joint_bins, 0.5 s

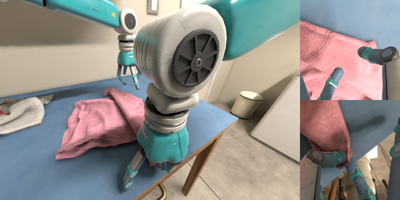R joints 89 20 -98 114 77 -68 -100, 280 -11 25, 0 0 -100, -83 -56 0, 0, tips 0 -15 121, 83 0 119, 0 -2 122, -76 0 122. L joints 88 23 -88 49 -82 77 -17, 593 115 87, 2 1 -100, 50 -87 0, 34, tips 0 24 123, 96 0 108, 0 -23 123, -95 0 110. Torso joints 439. Base. Head 3 32. Camera 167 5 254, 85 4 -52, 5 -100 0

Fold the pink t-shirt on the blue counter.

128 128 128 128 128 128 128 0 128 128 128 128 128 128 128 128 128 128 128 128 126 115 127 121 130 128 160 70 128 128 128 128 128 128 128 128 128 128 128 128 128 128 128 128 128 128
